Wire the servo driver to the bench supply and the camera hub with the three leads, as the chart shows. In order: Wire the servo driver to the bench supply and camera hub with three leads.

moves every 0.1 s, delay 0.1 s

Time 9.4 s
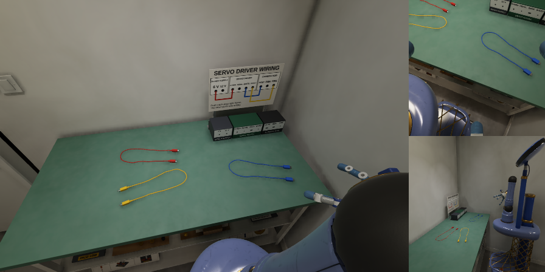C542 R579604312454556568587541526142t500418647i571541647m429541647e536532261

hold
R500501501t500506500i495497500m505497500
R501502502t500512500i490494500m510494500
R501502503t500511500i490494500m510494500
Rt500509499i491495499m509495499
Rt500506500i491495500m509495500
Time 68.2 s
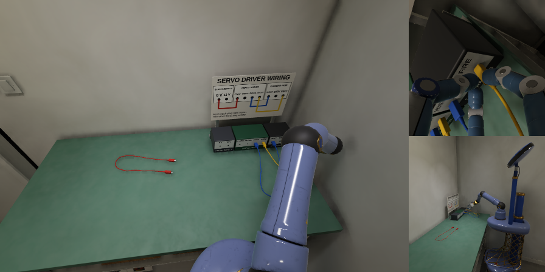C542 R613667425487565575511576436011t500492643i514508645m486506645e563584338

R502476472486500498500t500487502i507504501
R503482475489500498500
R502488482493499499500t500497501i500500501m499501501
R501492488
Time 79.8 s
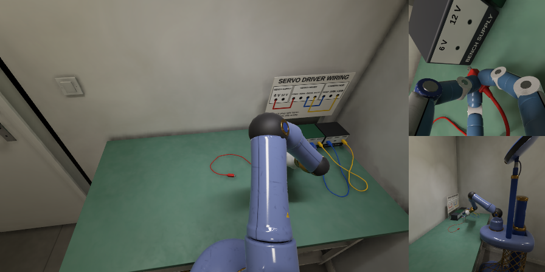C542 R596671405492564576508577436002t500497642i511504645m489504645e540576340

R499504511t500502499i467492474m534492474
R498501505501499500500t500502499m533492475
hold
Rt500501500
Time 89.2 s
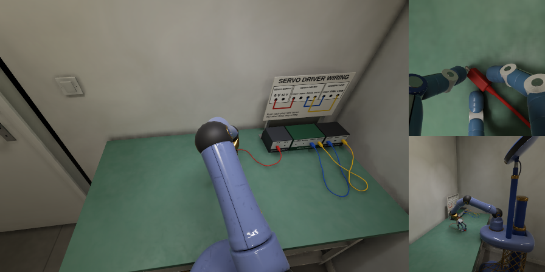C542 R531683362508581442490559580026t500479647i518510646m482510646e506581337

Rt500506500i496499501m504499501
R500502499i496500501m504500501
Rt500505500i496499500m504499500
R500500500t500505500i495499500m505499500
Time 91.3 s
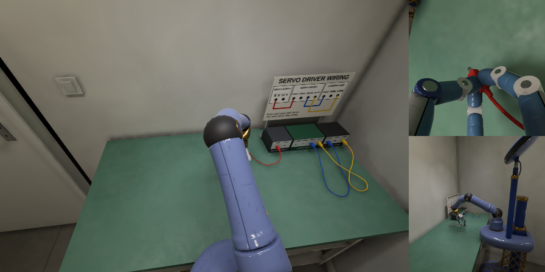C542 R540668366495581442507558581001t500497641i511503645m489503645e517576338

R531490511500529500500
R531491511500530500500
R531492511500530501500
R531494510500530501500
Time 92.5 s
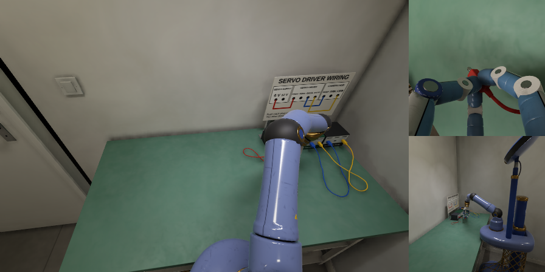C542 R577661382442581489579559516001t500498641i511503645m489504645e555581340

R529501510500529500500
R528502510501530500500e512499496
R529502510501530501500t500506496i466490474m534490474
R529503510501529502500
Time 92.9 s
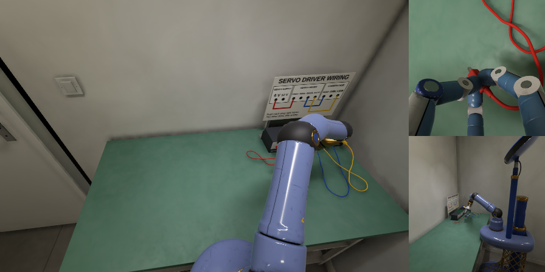C542 R587662386442580510579559486001t500498641i511504645m489504645e560581339

R529503510502529503500t500505497i467491475m533490475
R528504510503529504500
R527505510504530504500t500505498i465490472m534489473
R527506510505529504500m535489472e505498497
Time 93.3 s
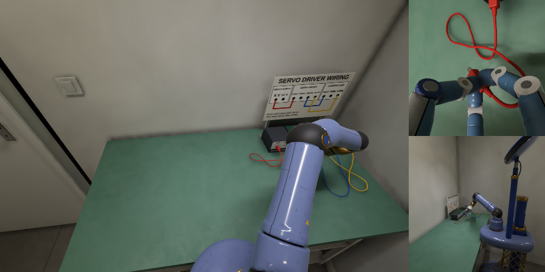C542 R600663391447577535564563456001t500498641i511504645m489504645e565581336

R525507511506529504500t500504498m534490473
R525508512506529504500i466491474m534491474
R524509513506528503500t500503498
R523511518506528502500t500503499m533491475
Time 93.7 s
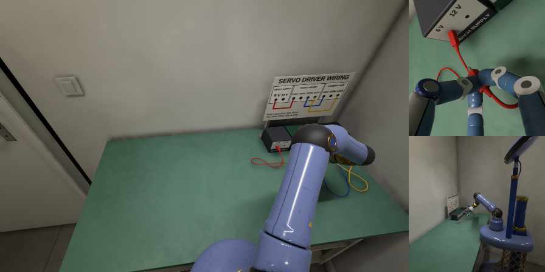C542 R611665397463571560537571440001t500497642i511504645m489504645e568581335

R521512523506526502500
R516513528505520501500t500503499i466491473m534491473e495512508
R510512529503513500500i466492474m534491474
R503509524502506499500t500502499
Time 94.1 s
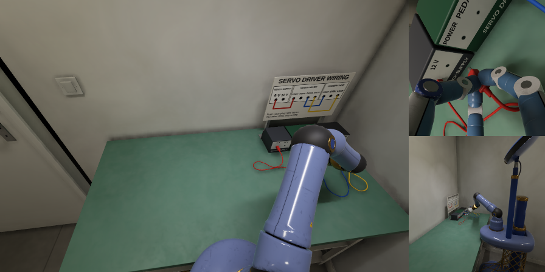C542 R621670408486564576511577437002t500497642i511504645m489504645e567585337

R500505516m533492475
Rt500501500
R498501503
Rm534492474
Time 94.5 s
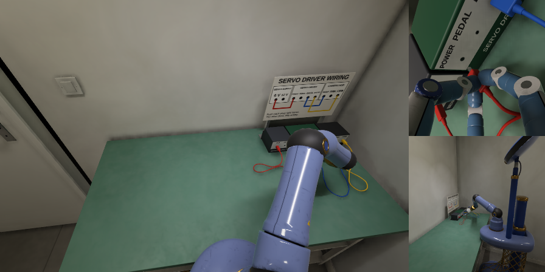C542 R622672414488563577509578438002t500497642i511504645m489504645e567587338

hold
R500499500500501500500t500501500
hold
Rt500500501
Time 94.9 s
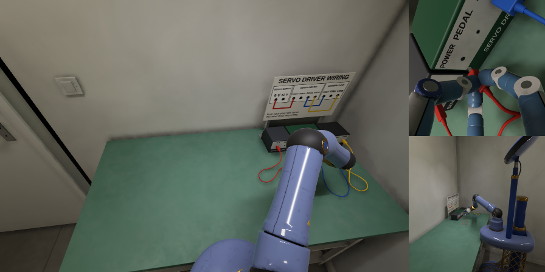C542 R622672414489563577509578438002t500497642i511504645m489504645e567587338

R500500502i466493474
R501500504498499499500m534493474
R501499506497499499500t500499501m534493475
R500499506497499500500i467493475m533493475
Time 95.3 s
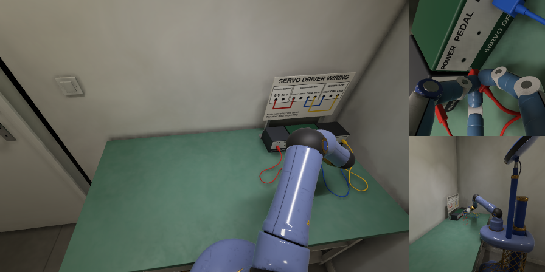C542 R622672415489564576509577437002t500497642i511504645m489504645e567587338

R499499506t500498501m533493476
R499500506i467493476
R499500505
R499500504t500500501i466493475m534493475
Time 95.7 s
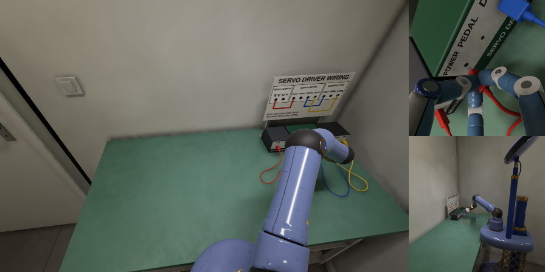C542 R622672417488566574510575435003t500496643i511504645m489504645e567588339

R500500504t500501500i466493474m534493474
R500500504
R499500504t500500501
R499499505t500499501m534493475
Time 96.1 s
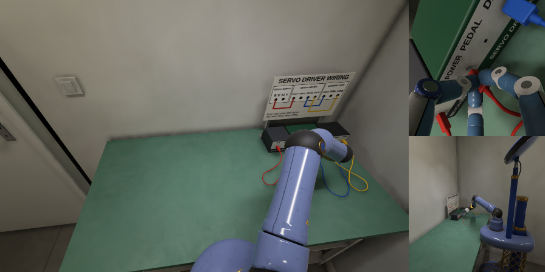C542 R621672419488566574510575435002t500496643i511504645m489504645e567589339

R499499505
R499500504i467493475m533493475
Ri467493476m533493476
hold
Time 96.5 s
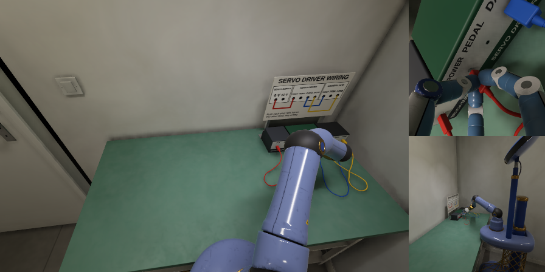C542 R621672420488566574510575435002t500496643i511504645m489505645e567589339

hold
R498500503
R498500504
R497500506
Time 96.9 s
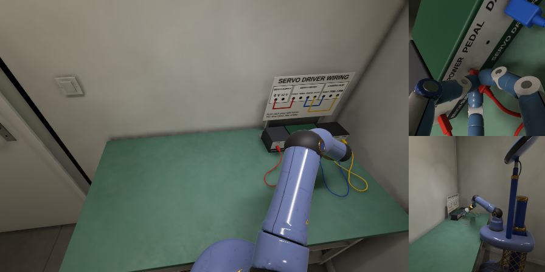C542 R621672420488566574510575435003t500496643i511504645m489505645e567589339

R497500507
R497500508
R497500509
R496500509
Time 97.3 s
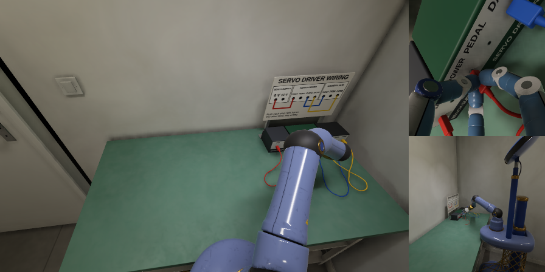C542 R621672421489566574510575435003t500496643i511505645m489505645e566589340

R496501509
R497501509i466492475m533491475
hold
hold
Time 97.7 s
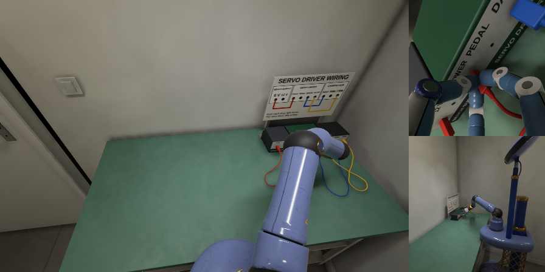C542 R621672422489566574510575434003t500496643i511506645m489506645e566590340

Rm534491475
Ri474489482m526489482
R498500502i490498495m510498495
R500499499i500501500m500501500
R500497498t500499500i500501500m499501500
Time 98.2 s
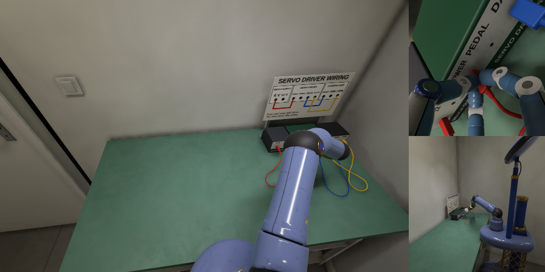C542 R621672421489566574510575435005t500495644i512506645m488506645e566590339

R500494497t500498500i501501500m499501500
R500485492t500497500m499501500e495489498
R501476485498500499500t500491501i503503499m495503500e492481496
R502469476493500499500t500484502i510507500m490507501e489474493
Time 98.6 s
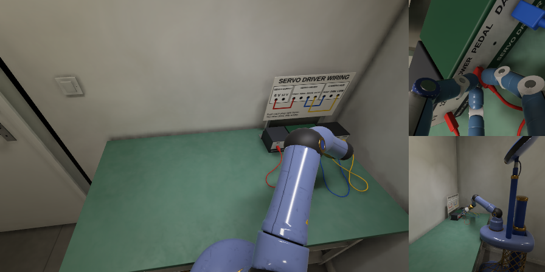C542 R621668418489566574510575435009t500493644i514507645m487507645e566587339

R504466469488500499500t500479502i515509501m485509501e487472492
R505466467484500498500t500478502i518510501m483511501
R504469469483500498500t500479501i518510501m482511501
R503474473486499499500t500483500i513508500m486508500
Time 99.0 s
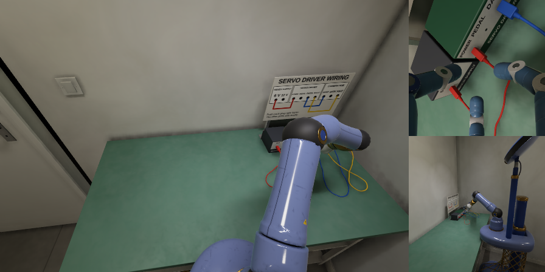C542 R623655406491578562512563423050t500469646i529516646m471517647e560576336

R504478476490499499500t500490500i507505500m493504500
R503485482
R501490489497500500500
hold
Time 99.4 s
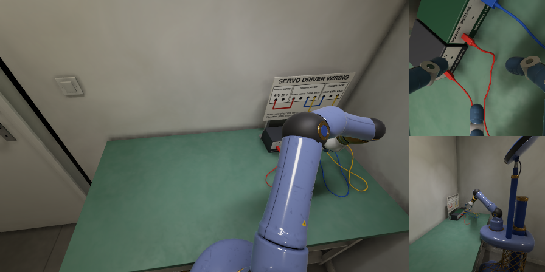C542 R624647397492584553513554417073t500456646i538522646m461522647e558570333

R500499499
R501500499
hold
hold
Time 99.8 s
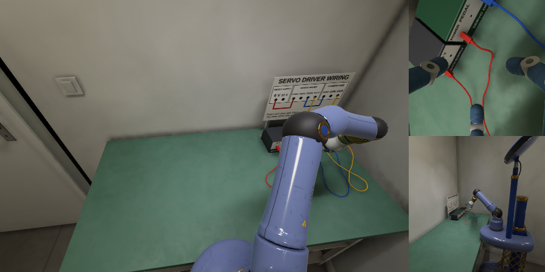C542 R624646396492585552513553416073t500456646i538522646m461522647e558570332

hold
hold
hold
hold
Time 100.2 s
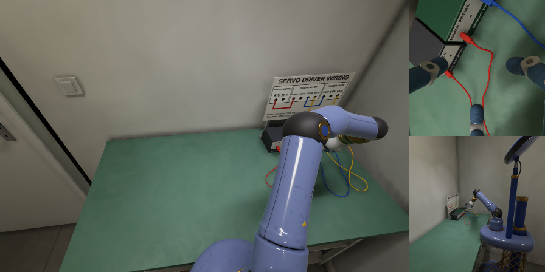C542 R624646396492585552513553416073t500456646i538522646m461522647e558570332

hold
hold
hold
hold
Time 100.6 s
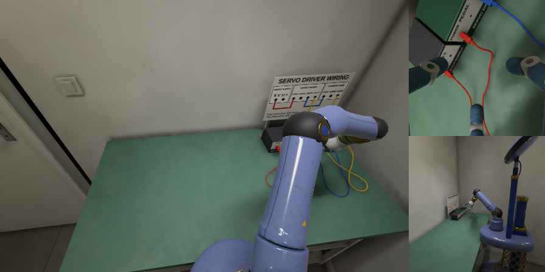C542 R624646396492585552513553416073t500456646i538522646m461522647e558570332

done
